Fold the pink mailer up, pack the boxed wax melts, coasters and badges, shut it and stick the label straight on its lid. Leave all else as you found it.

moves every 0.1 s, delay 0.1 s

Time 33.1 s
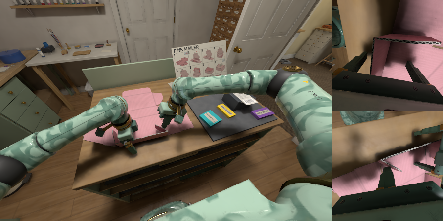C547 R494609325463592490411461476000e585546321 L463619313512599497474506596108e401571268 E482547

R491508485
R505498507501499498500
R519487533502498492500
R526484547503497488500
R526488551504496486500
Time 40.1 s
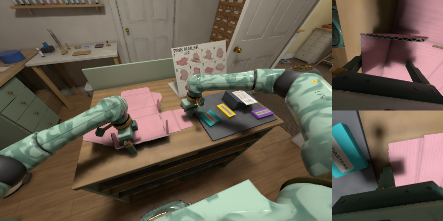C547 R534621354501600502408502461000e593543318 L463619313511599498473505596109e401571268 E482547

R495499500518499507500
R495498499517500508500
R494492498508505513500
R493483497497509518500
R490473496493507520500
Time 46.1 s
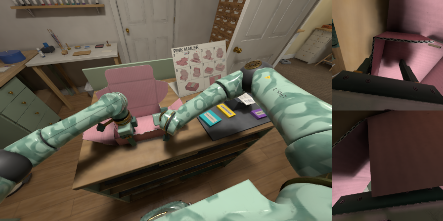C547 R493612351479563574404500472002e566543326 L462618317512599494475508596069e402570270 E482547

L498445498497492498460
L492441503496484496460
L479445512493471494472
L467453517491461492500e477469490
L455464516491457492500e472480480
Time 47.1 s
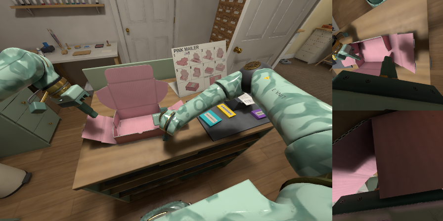C547 R493613351479563575404500473002e566544326 L424584321540592504408539507000e377546252 E482547

L447522489494469495500
L454531489496482497500
L475542494498492499500
L499546501500497498500
L531531510503500490500
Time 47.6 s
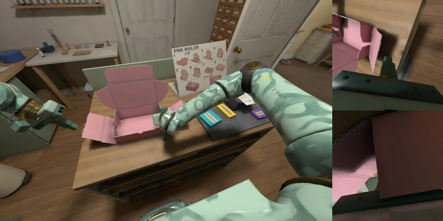C547 R493613351479563575404500473002e566544326 L407601317544589513415545475000e371554239 E482547

L552512516506501482512
L548502515507500480500
L536503511505500482528
R499513500497499499500 L527502510503500488500
R500514500495499499500 L523498508502500494516
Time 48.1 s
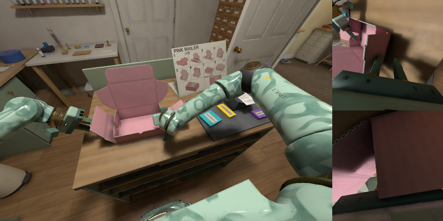C547 R493613351479563574404500473002e566544325 L427604323568571519432570480030e375563241 E482547

R500514500494499498500 L527497509500500500500
R500515499494500498500 L531496511499500505512
R500515499494500498500 L531496511498500506500
R500515499494499498500 L528496510498500505505
L522499508498500507500
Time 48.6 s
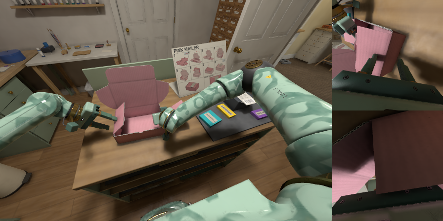C547 R493614351480568571404500473002e566543326 L442602327564575518428566479062e380563250 E482547

L515503506498500511500
L508508505500499519500
L502512505503499528492
L498516507508497534500
R500513500 L495519509511494536490
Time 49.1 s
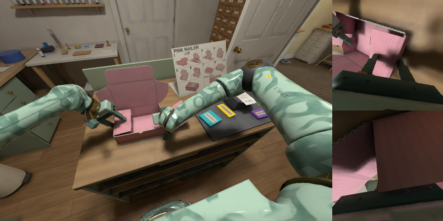C547 R493614351480568570404500473002e566542326 L446606330529593524408534479054e385556260 E482547

L493520511514492534500
L492520514516493529489
L490517513517495519500
L491515512515498508490
L490511506509500503500
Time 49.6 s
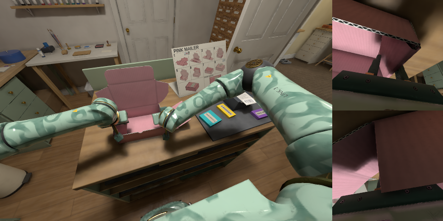C547 R493614351480569570404500472002e566542326 L442614335486586550404500472028e391557266 E482547

L493507502503500501472
L493503500
R499511500498500499512
R499505499 L499502502
R500498500 L498499502
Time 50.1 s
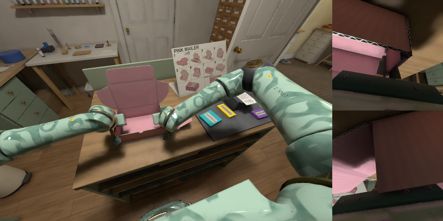C547 R493615350481570569404501473014e566542325 L440614335487583554403502475009e389558263 E482547

R500495499
hold
L498500500
hold
hold
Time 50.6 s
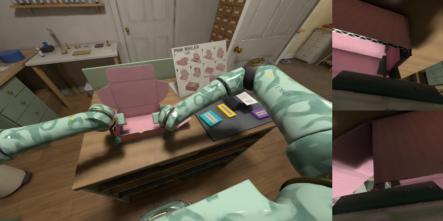C547 R493613350481570569404501472014e567541325 L440613335487584553403501475009e389557263 E482547

hold
R505474496495499501500e512479498 L498505500499497500508
R511449493490498501500e529458495 L498509500
R523441493484496501500e546452486 L499510500
R534448495478494502500e561463477 L499513499
R545461502476494503500 L500514499
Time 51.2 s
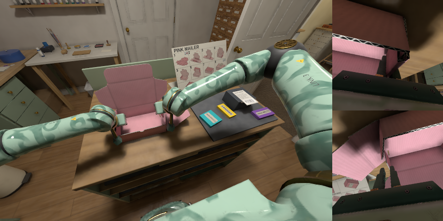C547 R500594348477581554405494468014e585525320 L440616335485584553404501472009e390559264 E482547

R549477508477494503500 L500515499
R532488509485496503500
R512496504 L499511500
hold
hold
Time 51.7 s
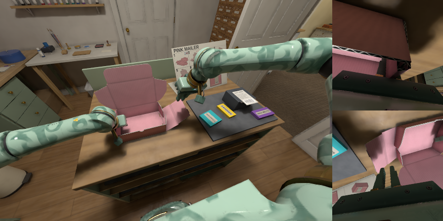C547 R516585349470591530408481465014e600524312 L440617335485585551404501472010e390559264 E482547

hold
L499511500
L499512500
L499513500
hold
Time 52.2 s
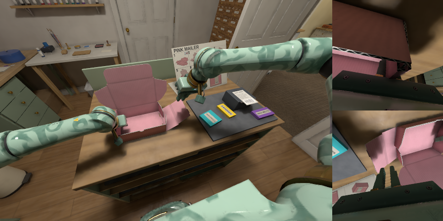C547 R516585350470591530408481465014e600524312 L440618335485585551404500472010e390559264 E482547

hold
hold
hold
R518514512494499501486 L499511501502500501490
R536528523486498503500
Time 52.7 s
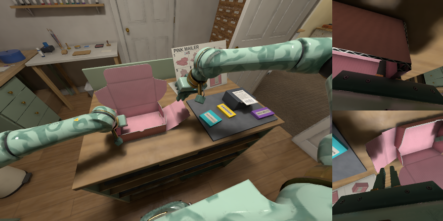C547 R519587351469591527408480465014e602525311 L440618335485585551404500472009e390559265 E482547

R545538527477497506500 L499510501
R539540524472496508500
R520545515476497508500
R496544503485498507500
R460517489490499512500
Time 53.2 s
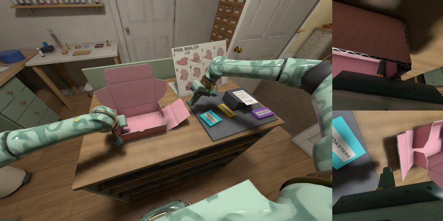C547 R533609360457590488414456473000e600539313 L440618335485585551404500472009e390559264 E482547

R434486480492500519512e485507509
R441481481494500521500
R462492488495500518530
R471501492496500512500 L502510501
R476499493498500506516
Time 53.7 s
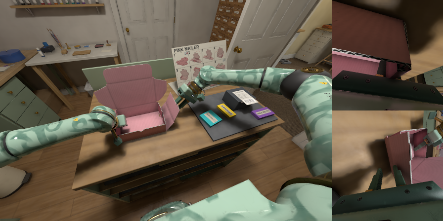C547 R509604352433571479432430479030e595545316 L439617335485585551404500472009e390559264 E482547

R473497491500500499500
R470496490501500495512
R469496491502500494500
R472496492502500495505
R479498494502500493500
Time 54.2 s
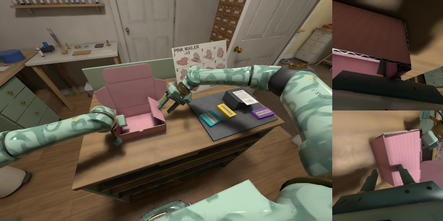C547 R494602348437575481428434478062e586542320 L439617335485585551404500472009e390559264 E482547

R486503496504500489500
R491509499511500484500
R496513502519501479492
R500517506525503476500
R502519510530505475490e455464503
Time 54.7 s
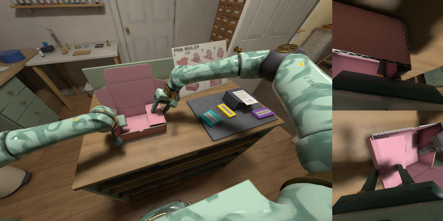C547 R489607347463593504412466468054e572528324 L439617335486585551404500472009e390559264 E482547

R503519514531507479500e456484503
R502518516529508485490e465503503
R502516517524506494500e482516503
R502512515519502501490e500523503
R506508510511500502500
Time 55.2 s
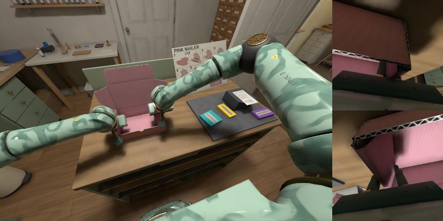C547 R490615354485586549405500470027e559530326 L440618335486585551404500472009e390559264 E482547

R508504507503500501473
R508503506
R506503504
R501501502
R501499502
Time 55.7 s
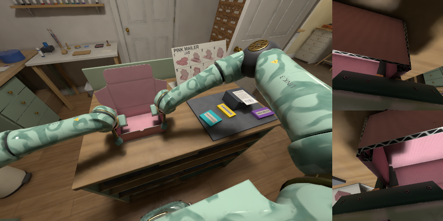C547 R492614355484584552404500471009e561530326 L440617335485585551404500471009e390559264 E482547

R501498502
R501498502500500500500
L499510501502501501500
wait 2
R500504502500499500508
R500508502
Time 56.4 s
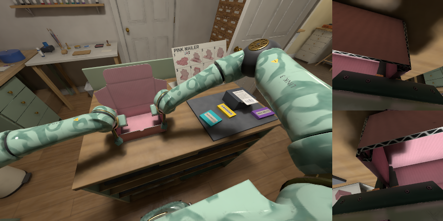C547 R492615355484584552404500471009e561530326 L440617335485585551404500471009e390559264 E482547

R501510502
R501513501499500500500
R501516501499500500508
R501515501
R501513502
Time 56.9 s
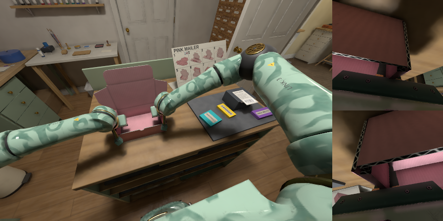C547 R492618356484584552404500471010e561533326 L440617335485585551404500471009e390559265 E482547

hold
hold
R500501502500500500500 L500501502500500500500
hold
hold
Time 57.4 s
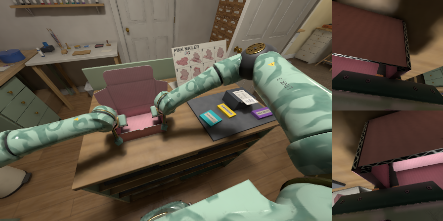C547 R492617355485585550404500471010e561532325 L440617335485585550404500471009e390559264 E482547

hold
hold
R500500500500500500500 L500500500
hold
hold
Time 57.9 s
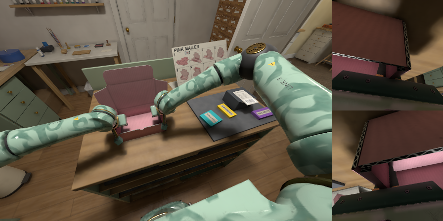C547 R492617355485585550404500471010e561532325 L440617335485585551404500471009e390559264 E482547

hold
R500500499500500500524 L500500499500500500525
hold
hold
hold
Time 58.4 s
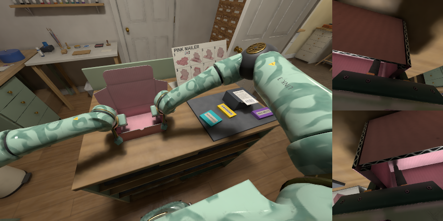C547 R492617355485585550404500471034e561532325 L440617335485585551404501471034e390559264 E482547

R501498500501500500500 L500499499
R503485495502500500500 L502484495502501501500
R505469489 L503467490
R505456485501500500500 L504454488
R509452485 L503450489499499498500
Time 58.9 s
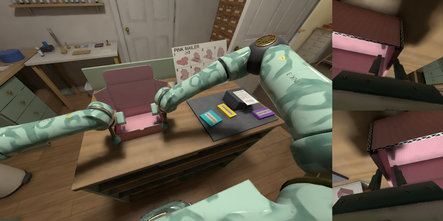C547 R493606351484584552404500471034e565524324 L441605332485584552404500472034e388553264 E482547

R525461488e530471489 L500455490495493490500e496483499
R544474490500500500500e548481485 L497461491489486480500e488473492
R556486495 L495467492485482473500
R560494500500499500500e569515477 L496467495484480469510
R560500503499491498500e574526468 L496469498483479468500
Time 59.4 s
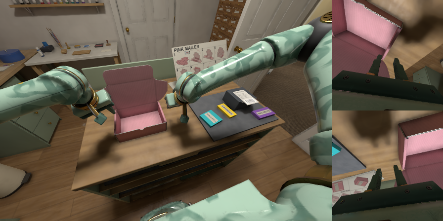C547 R515593347483584552405500470034e591519315 L439585327508594534419525448044e382541259 E482547

R561501504497483496500e575530458 L495469503483478468500
R561501504497477495500e566528450 L495471508484478468500
R560501504497475495540 L495474512484479469500
R560500505498474495540 L494475516484479468500
R560500505498474495540 L495477518484480468500
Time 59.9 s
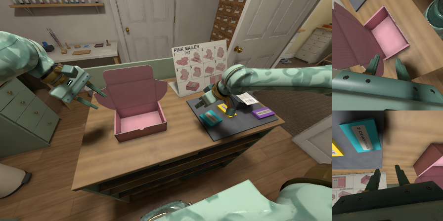C547 R548593349472588539424505435072e624533289 L437570332552584517467538414044e380539257 E482547

R561500505497473494518 L495477520484479469500
R560500505497473494500 L495478520484479469500e504513505
R560500505498473495500 L495478520484479469500e506525505
R560500505498474495500 L494478519484480470500e508531504
R561500506497474494500 L495478519486483473500e509526505
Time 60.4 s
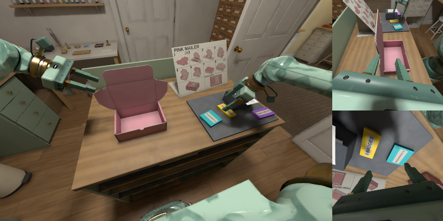C547 R581594352465592520464506407090e631540276 L434557343584549523519512403044e383548259 E482547

R561500506497474494500 L495479518490486479500e507515505
R561500506497473494500 L497487512494492489500
R561500505498473493500 L499495504498497496500
R561501505498474493500
R561500505498475493500
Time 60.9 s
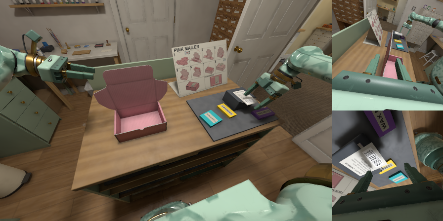C547 R614594354470595499512503401090e628537282 L432551348589534530533497406044e385552261 E482547

R555500506498482495500
R547500505498489496500
R528500503
R509499501500498498500
R501499500
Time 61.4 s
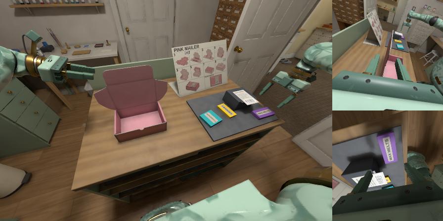C547 R633594355475596492530500405090e622535292 L432552348589534530533497406044e385552261 E482547

hold
hold
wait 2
R500499499
hold
hold
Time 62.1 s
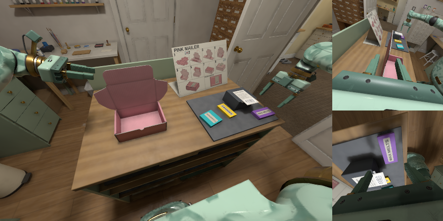C547 R633594355476597492530500405090e622535292 L432552348589534530533497406044e385552261 E482547

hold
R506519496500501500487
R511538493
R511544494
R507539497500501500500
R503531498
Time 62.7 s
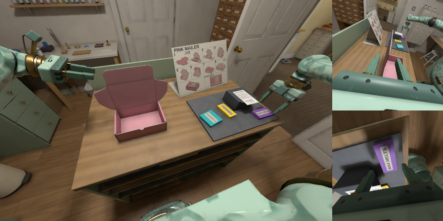C547 R637609353476597492529500404077e620540294 L432552348589534530533497406044e385552261 E482547

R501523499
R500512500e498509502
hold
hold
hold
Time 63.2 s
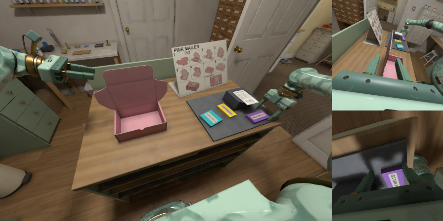C547 R637617353476597492529500404077e619544295 L432552348589534530533497406044e385552261 E482547

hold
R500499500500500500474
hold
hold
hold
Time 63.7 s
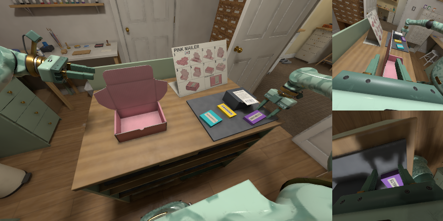C547 R637617353476597492529500404051e619544295 L432552348589534530533497406044e385552261 E482547

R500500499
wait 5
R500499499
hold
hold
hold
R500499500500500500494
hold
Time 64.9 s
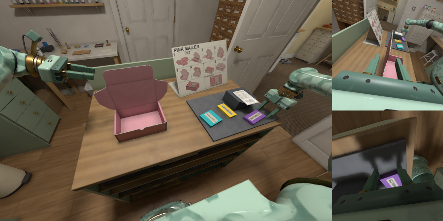C547 R637617353476597492529500404051e619544295 L432552348589534530533497406044e385552261 E482547

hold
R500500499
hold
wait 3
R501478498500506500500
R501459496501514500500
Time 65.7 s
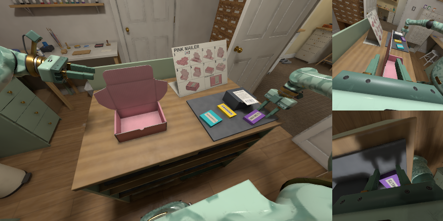C547 R637614353476597493526499403045e621542293 L432552348589534530533497406044e385552261 E482547

R501459495501529500500
R500468496501541500540
R497474496500547501540
R493476495501548501540
R488478492501548500512
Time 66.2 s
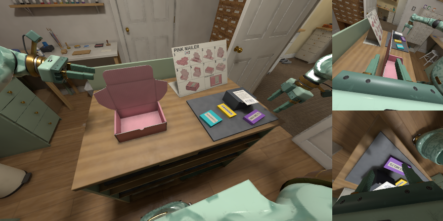C547 R636597351477597513456502410087e631539273 L432552348589534530533497406044e385552261 E482547

R484482490500549500500e511505465
R480489490500549501500e507505470
R477495490501548501500e505503476
R476498489501548501500e503500482
R476500489501548501500e501497492
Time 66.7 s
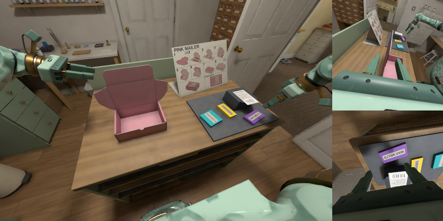C547 R626591346497596528402503479090e635541259 L432552348589534530533497406044e385552261 E482547

R476501489500548501500e500495500
R475502489500548501500e499495507 L500500500
R476502490501548501500
R476502490501548501500
R476503489501545501500
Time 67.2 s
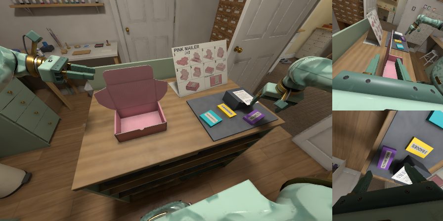C547 R613592340519596523421501562090e634538263 L432552348589534530533497406044e385552261 E482547

R478504490500538500500
R487503494500523500500
hold
hold
R500499499
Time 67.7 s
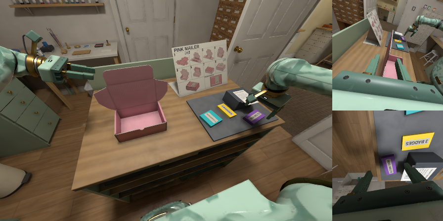C547 R607593338526595515449500586090e633538270 L432552348589534530533497406044e385552261 E482547

R500502500500501500483
R504519503500502500500
R509537506500502501500
R512543506
R511540505
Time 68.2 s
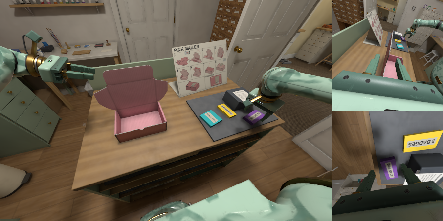C547 R610606340525596514451500587073e632538271 L432552348589534530533497406044e385552261 E482547

R509532504
R506522503
R503512501
hold
hold
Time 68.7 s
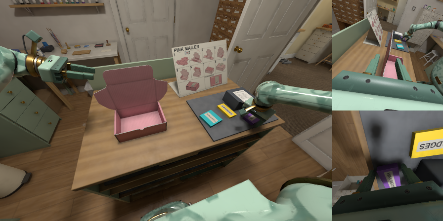C547 R613616341526596514450500587073e631540274 L432552348589534530533497406044e385552261 E482547

R500499500
R500499500500500500477
hold
hold
hold
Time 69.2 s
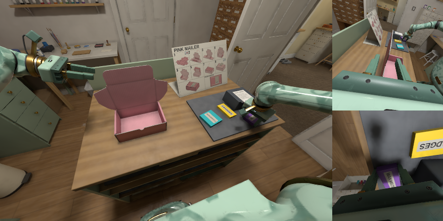C547 R613616341526596514450500587054e631539274 L432552348589534530533497406044e385552261 E482547

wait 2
R495482492
R489464485
R481458483
R474461485
R471465489
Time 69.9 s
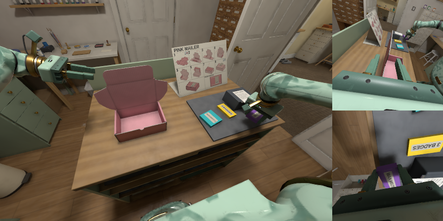C547 R605601335525596515450500587054e633537270 L432552348589534530533497406044e385552261 E482547

R473471491
R482481494
hold
hold
hold
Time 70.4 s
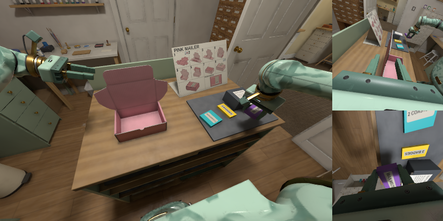C547 R597593333525596514451500587054e632537272 L432552348589534530533497406044e385552261 E482547

R500499499500500499500
R495499499
R473500498500499500500
R449500497500496500500
R437499497500487500500e481505543
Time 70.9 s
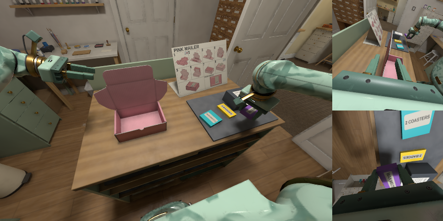C547 R586593332525596515449500586054e629539280 L432552348589534530533497406044e385552261 E482547

R434499497500477500500e475502544
R435499496500473500500
R435500495500472501500
R435500496500471501500
R435500497500471501500
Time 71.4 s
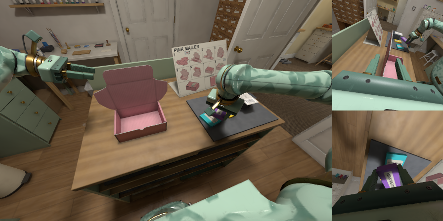C547 R551593331516596525415501553054e612540303 L432552348589534530533497406044e385552261 E482547

R435500497500472501500
R435499497500472501500
R434499496500471501500
R434500496500471501500
R435500497500472501500
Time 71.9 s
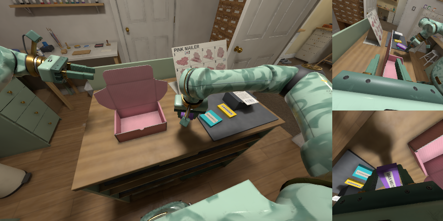C547 R516593329502596529400501504054e587543320 L432552348589534530533497406044e385552261 E482547

R434499497500473501500e446516514
R434499497500477501500e445515510
R435500497501482501500
R435502497501490501500
R436506498
